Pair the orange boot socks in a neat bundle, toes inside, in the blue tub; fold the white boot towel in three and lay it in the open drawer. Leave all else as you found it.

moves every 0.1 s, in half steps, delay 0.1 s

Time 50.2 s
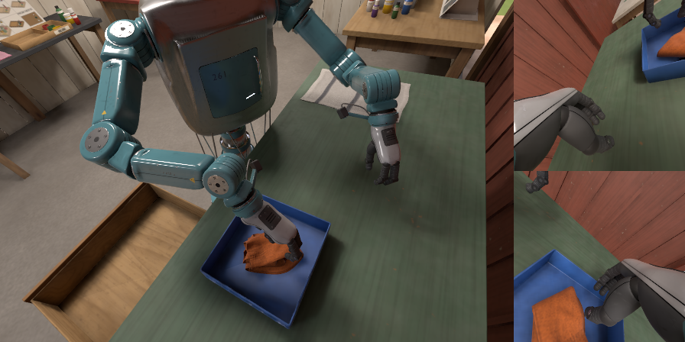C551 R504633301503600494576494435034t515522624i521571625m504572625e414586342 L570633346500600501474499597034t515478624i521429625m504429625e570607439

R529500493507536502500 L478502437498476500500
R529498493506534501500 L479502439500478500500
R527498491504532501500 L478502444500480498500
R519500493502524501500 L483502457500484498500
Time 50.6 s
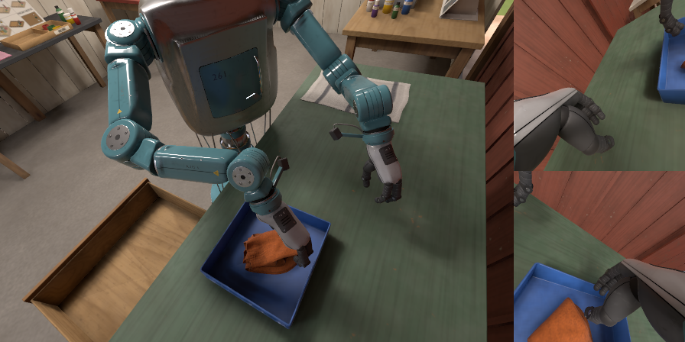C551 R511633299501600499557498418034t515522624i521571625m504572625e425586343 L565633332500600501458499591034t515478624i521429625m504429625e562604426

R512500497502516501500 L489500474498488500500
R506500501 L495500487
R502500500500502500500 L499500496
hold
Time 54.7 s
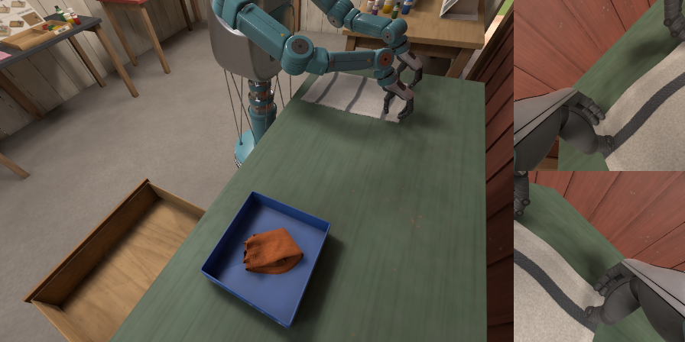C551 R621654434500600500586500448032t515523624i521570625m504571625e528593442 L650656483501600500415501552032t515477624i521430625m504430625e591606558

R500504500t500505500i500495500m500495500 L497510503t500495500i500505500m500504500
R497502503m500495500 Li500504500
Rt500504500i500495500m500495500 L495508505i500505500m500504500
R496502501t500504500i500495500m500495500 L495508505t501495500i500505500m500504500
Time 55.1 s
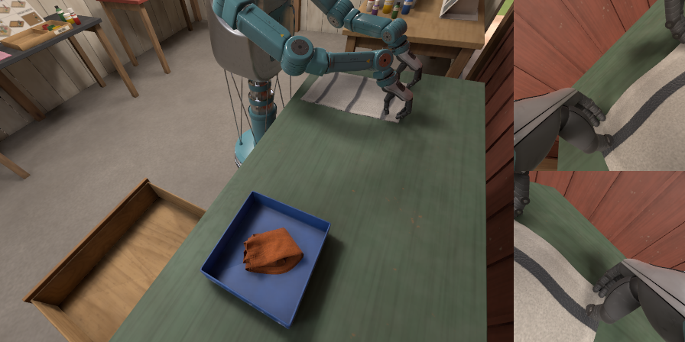C551 R621654434500600500585500448024t515527624i521566625m504566625e528594442 L650656483500600500415501552026t514475624i521434625m504434625e591606558

Rt500504500i500495500m500495500 L495508505t501495500i500505500m500504500
R497500503t500504500i500495500m500495500 L495508505i500505500m500504501
Rt500504500i500495500m500495500 L495508505t500495500i500505500m500504501
R498500500t500504500i500495500m500494500 L495508505t500495500i500505500m500504500
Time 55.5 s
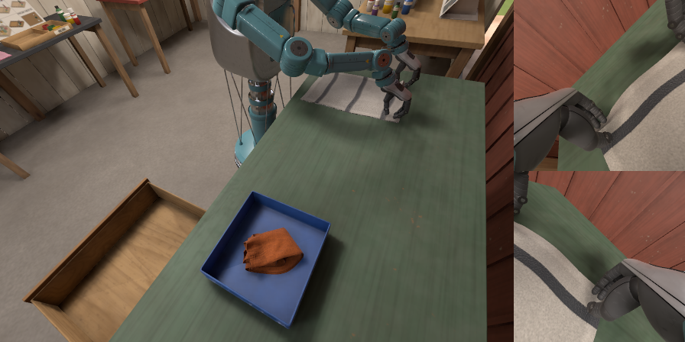C551 R620654434500600500586500448014t515532624i521560625m504560626e527594441 L649655483500600499415501552017t515471624i521439626m504438625e591607559

R496500501t500504500i500495500m500494500 L495508505t500495500i500506500m500505500
Rt500504500i500495500m500494500 L495508505t501494500i500506500m500505500
R496500501t500504500i500494500m500495500 L495510505t501494500i500506500m500505500
R497502503t500504500 L495510505t501494500i500507500m500505500
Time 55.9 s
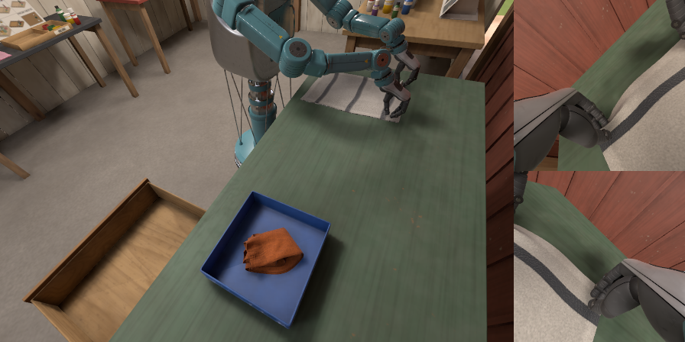C551 R619654435500600500585500448003t516536624i521554626m504553626e526595440 L648655484500600500415501552007t515466625i521445626m504444625e591607560

R497506503t500504500 L495508505t500493499i500507499m500505500
R499508502t499504500 L495508505t500492499i500507498m500505500
R499508502t499505500i500496499m500497500 L495510505t500496499i500503499m500506500
R497506503t500506500i500495499m500496500 L493506506t501493498i499506498m500502499
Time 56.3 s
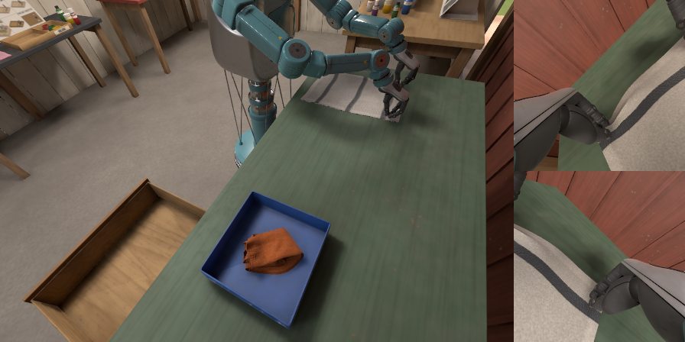C551 R618655435500600500585500448000t515540625i521551626m504551626e525595440 L648655484501600499415501552002t515464626i522447626m504447626e591608561

R493494504t500506500 L490496509t501486496i498511496m501504497
R489482505t500507499 L488484509t502480493i498514494m501506496
R487476507t501508497i499494498m500497498 L488476509t502478493i498515494
R487476507t502516495i498489496m500494497 L490476509
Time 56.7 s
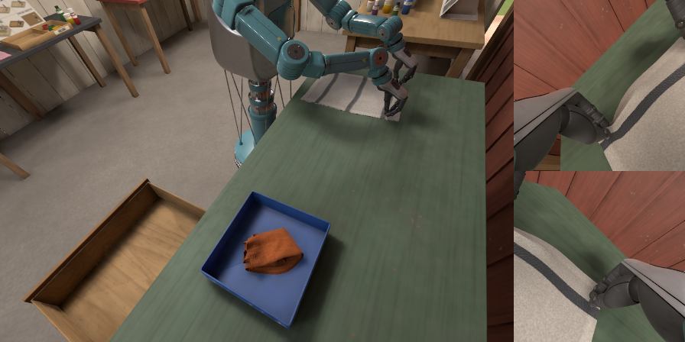C551 R617653436500600500585500448000t515542626i522551626m504549626e524595439 L646653486500600500415500552001t514463625i521448626m504448626e591609563

R493486506t502520493i498485494m501493496 L493484506
Li500516494
R500500500t501501499i500501500m500503500
hold
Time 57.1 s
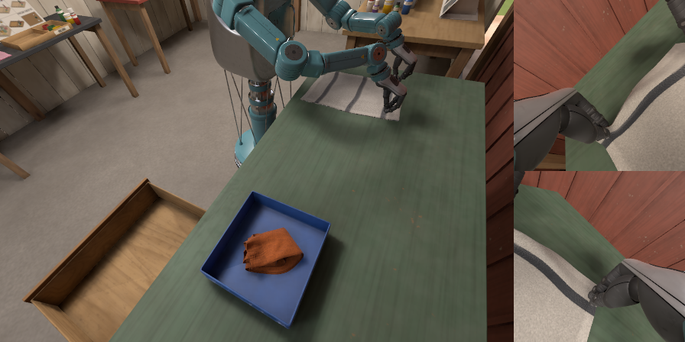C551 R615650437500600500585500448000t515543625i524548625m505547626e522595437 L644651487500600500415500552001t514463626i521447626m504448626e591610565

hold
Lt502479492
hold
hold
hold
Rt501503499
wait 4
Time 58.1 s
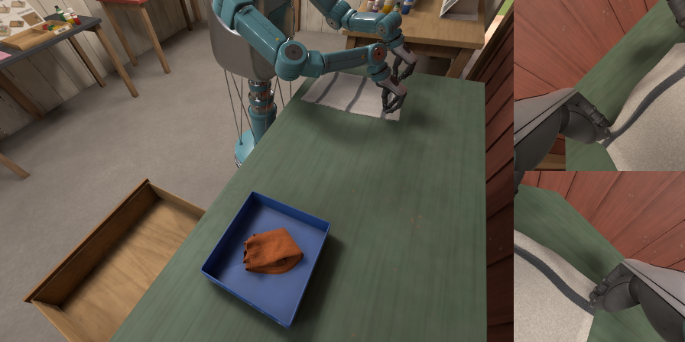C551 R615650437500600500585500448000t514540625i521549625m504550626e522595437 L644650487500600500415500552000t515464626i522448626m504448626e591610564

Rt501503499
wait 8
Ri500502500
hold
hold
hold
Ri501502500
hold
hold
Rt500502499
Ri500503501
hold
Rt501503499i500502500m500500499
Rt501504499
Ri500500499m500499499
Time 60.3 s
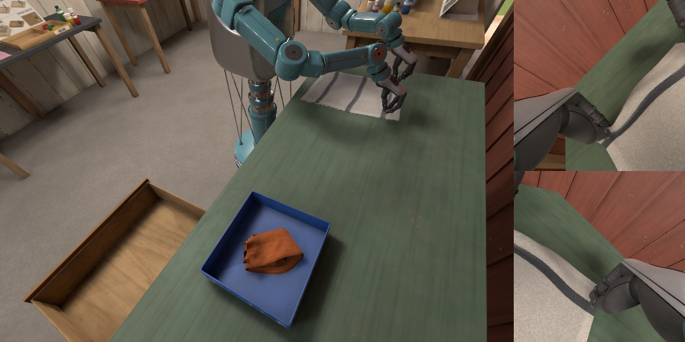C551 R615650437500600500585500448000t514541624i522550625m504550625e522595437 L644650487500600500415500552000t515464626i522448626m504448626e591610564

R502500500t501500499i501507501m500503500
R506502501500498502500t501490500i501513502m500512501
R510502500t501481500i501520502m500517502
R510502498t501481500i500521501m500518500
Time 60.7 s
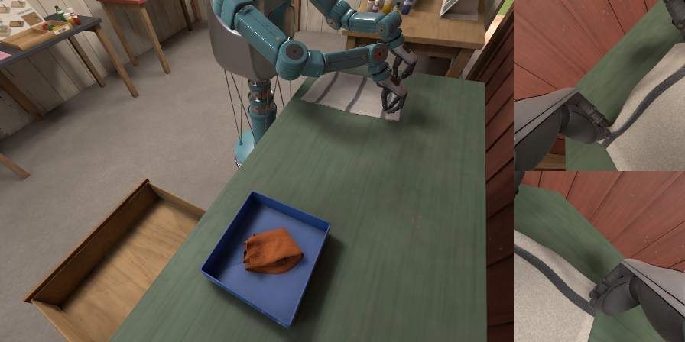C551 R616651437499600500586501449004t514537624i522554627m504557625e523595437 L644650487500600500415500552000t515464626i522448626m504448626e591610564

R508502498500500502500t500487500i499516499m500512500
R508502500500498502500i499509498m500507499
R510502500i500503498
R510502498500498502500
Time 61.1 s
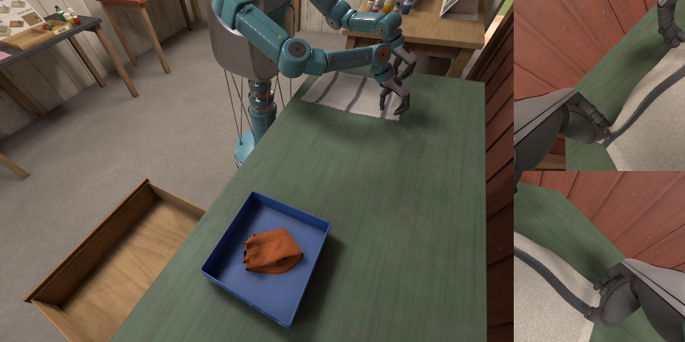C551 R618651437498600501586502450037t515521624i521573626m504572625e525594439 L644650487500600500415500552000t515464626i522448626m504448626e591610564

R508504500t501501500i500499500
R508504500
R508504500502500501500
R508502500502498501500
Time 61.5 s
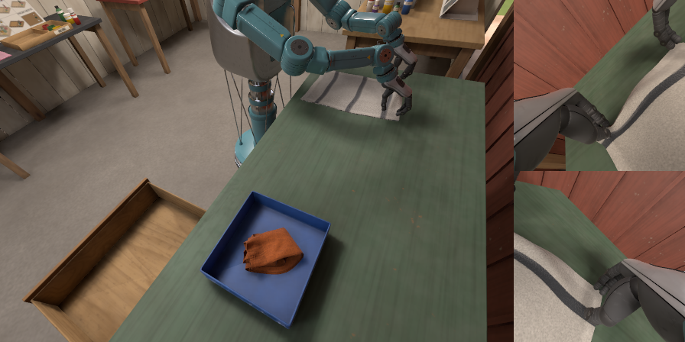C551 R620652436497600501587503450036t515521624i521572626m504572625e527593441 L644650487500600500415500552000t515464626i522448626m504448626e591610564

R506502501
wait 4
R500500498
hold
R500500498
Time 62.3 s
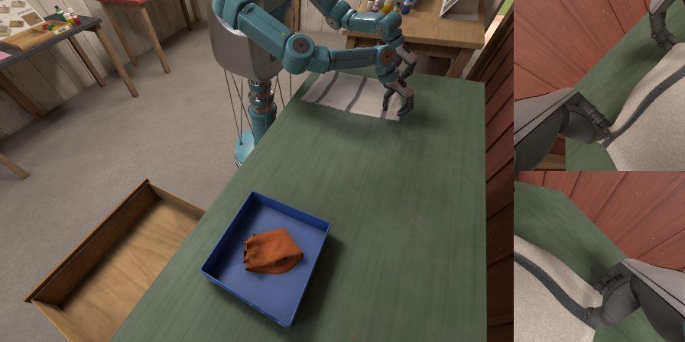C551 R621652436497600502587504451036t515521624i521572626m504572625e529593442 L644650487500600500415500552000t515464626i522448626m504448626e591610564

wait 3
R500510500
R500522502
R500524502
R500516502
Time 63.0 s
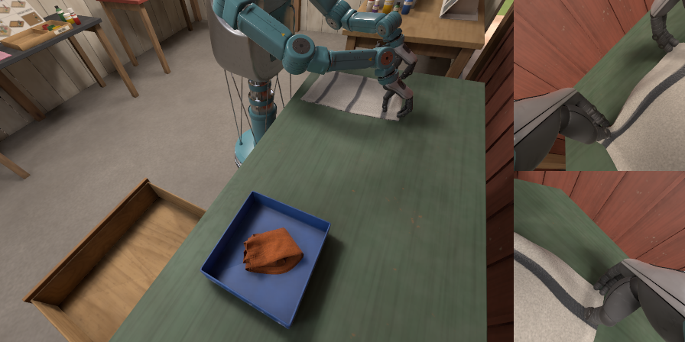C551 R621654436497600502587504451036t515521624i521572626m504572625e529594443 L644650487500600500415500552000t515464626i522448626m504448626e591610564

R499512502500500502500i500501500
hold
Ri500502500
Rt500501500i500499500m500500501
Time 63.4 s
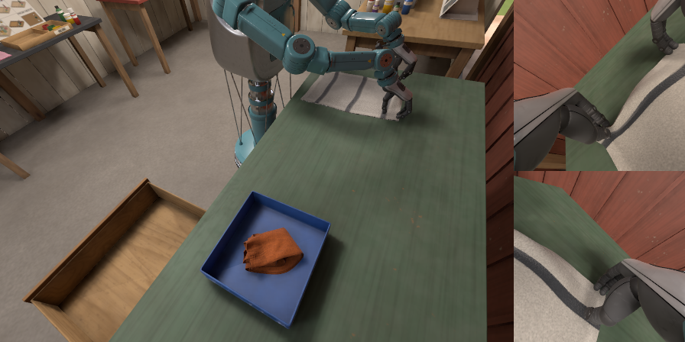C551 R621655436497600502587503451035t515521624i521571625m504572625e529594444 L644650487500600500415500552000t515464626i522448626m504448626e591610564

R496510501t500505500i500496500m500496501
R495510503
R493510504t500505500i500496500m500495500
R491510504t500505500i500495500m500495500
Rm500495500
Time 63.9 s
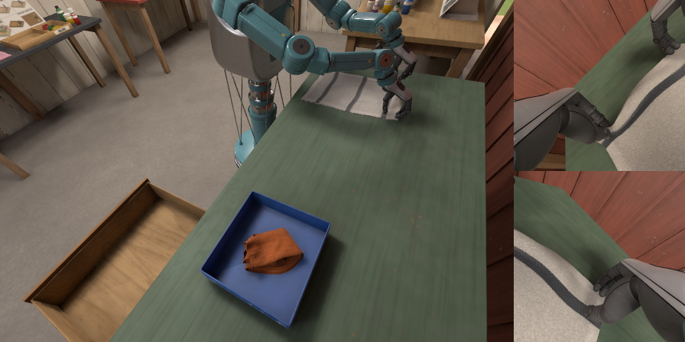C551 R621655437497600502587503451028t515525624i521568625m504568625e529594444 L644650487500600500415500552000t515464626i522448626m504448626e591610564

R493510504t500504500i500495500m500495500
R491510504t500505500i500495500m500495500
Ri500495500m500495500
R492510502t500504500i500495500m500495500
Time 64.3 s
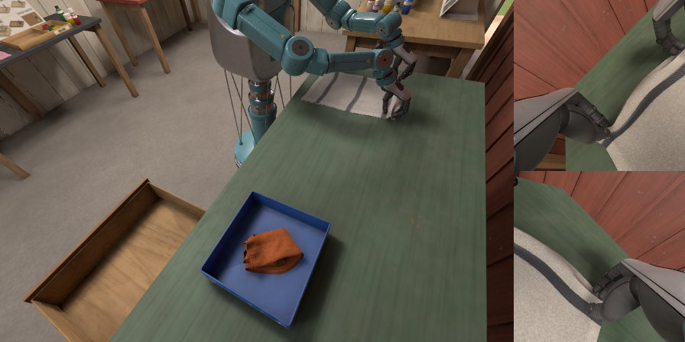C551 R620655437497600502587503451018t515530624i521564625m504562625e528595443 L644650487500600500415500552000t515464626i522448626m504448626e591610564

R490510502t500505500i500495500m500495500
R490512502t500505500i500495500m500495500
R492510502t500505500i500495500m500495500
R492510502t500505500i500494500m500495500
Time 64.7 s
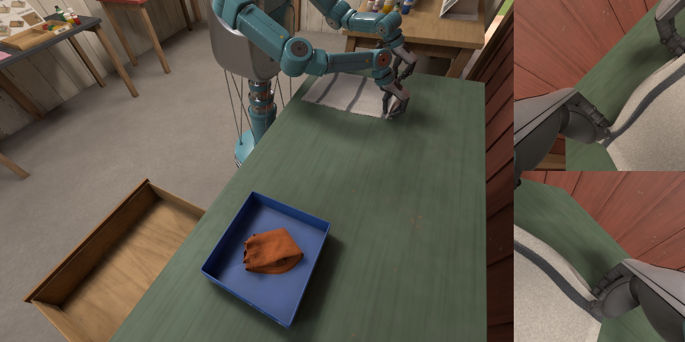C551 R619655438497600502587503451008t515535625i521558626m504556625e527595442 L644650487500600500415500552000t515464626i522448626m504448626e591610564

R491512504t500506500i500494500m500495500
R491512504t500507499m500495500
R491510504t500509499i500499499m500494500
R490500502t500507498i500495498m501498499
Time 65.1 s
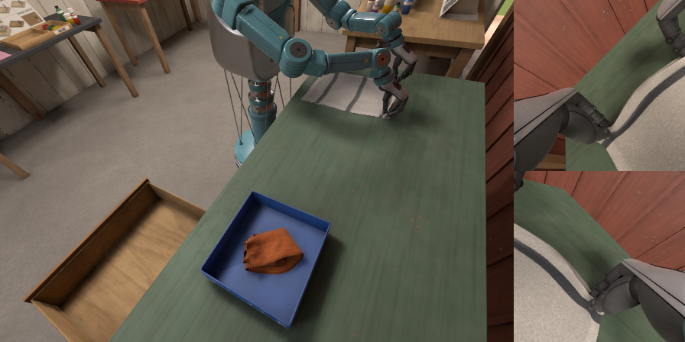C551 R618655438497600502587503451002t515537626i521555627m504552626e526595441 L644650487500600500415500552000t515464626i522448626m504448626e591610564

R489490505t501513496i500491497m501496498
R489480505t502519493i499486496m501494496
R491476504t502521492i499486495m500493496
R495482503
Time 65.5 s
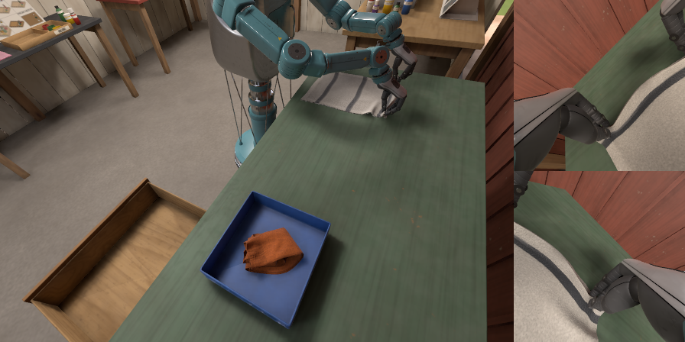C551 R616653439496600502587504451000t515538626i522553626m504552626e525595439 L644651487500600500415500552000t515464626i522448626m504448626e591610564

R496492501i498487495
Rm501494497
hold
hold
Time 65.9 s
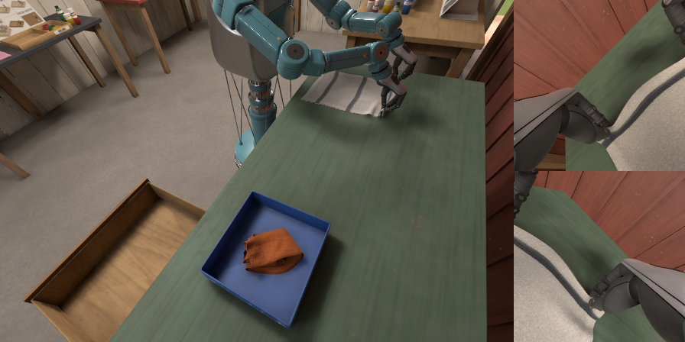C551 R615651439496600502587504451000t515538625i521553626m504550625e524595438 L644650487500600500415500552000t515464626i522448626m504448626e591610564

hold
R493478506 L493478504
R482454511500502498500 L484454510
R465446517 L466446521
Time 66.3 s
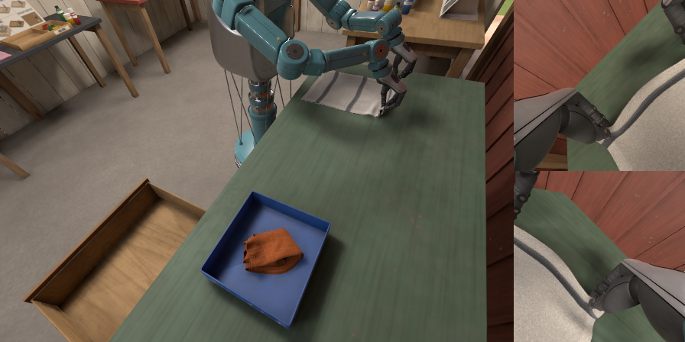C551 R615648440496600502587504451000t515538625i521553626m504551625e523594437 L643647487500600500415500552000t515464626i522448626m504448626e591610565

R449454527500502498500 L448456531
R436472534 L437472538
R429488538498502499500e456508472 L432488541
R429506538 L430506542
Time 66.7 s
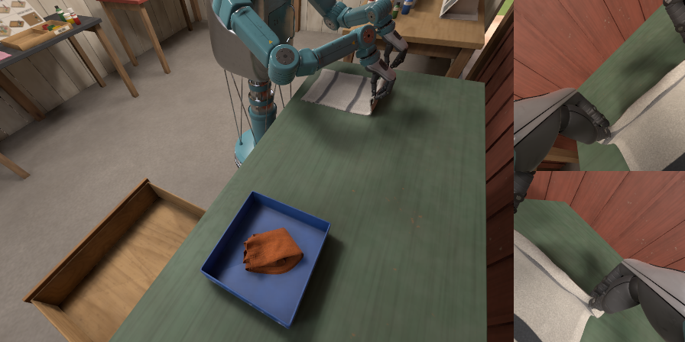C551 R603639446498600501586502450000t515538625i521553626m504551625e516594431 L632639494500600499415501552000t515464626i522448626m504448626e590613572

R431522538500502500500 L433522539
R438540534500502500500 L441540535
R449552527 L450552531
R467552518500500500500 L468552520e479518532
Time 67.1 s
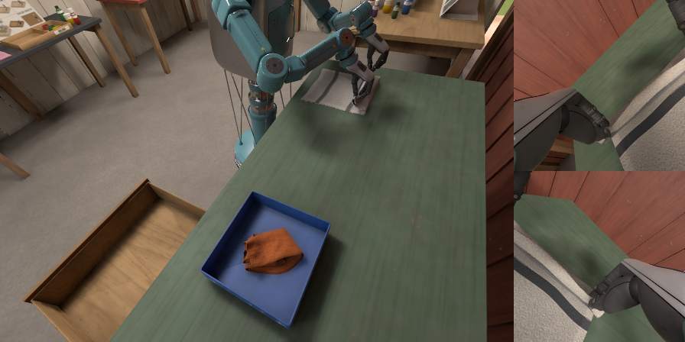C551 R589645454500600500586500448000t515538625i521553626m504551625e507599428 L619645502500600500415500552000t515464626i522448626m504448626e585620581

R483542508t502520493 L486542510
R496524501500502500500t501512496i500495498m500501499 L498526500t502487495i499506497m500500498
R503508497t501496498i501510500m500512500 L503510497t501503498i500490501m500489500
R507502496500500500500t500484499i500518499m500518500 L505502497t500513499i499481500m500485500
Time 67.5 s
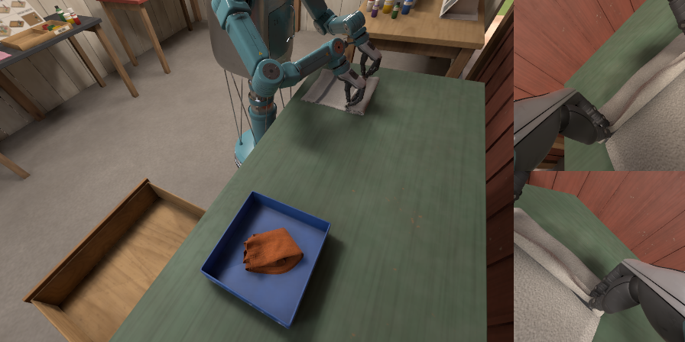C551 R586652455500600500585500448000t515539625i521553626m504552625e503603429 L616652504500600500415500552001t515465625i522449626m504447625e581623586

R507502494t500482499i500519498m500515499 L507500496t501514499i499479500m500482500
R507500496t500484500i500514499m500513500 L507500496t500513500i499483499m500487500
R507500496t500493500i500505500m500506500 L505498497t500506500i500492498m500493500
R505500497t500499500 L505498497t500501500i500498499m500498500
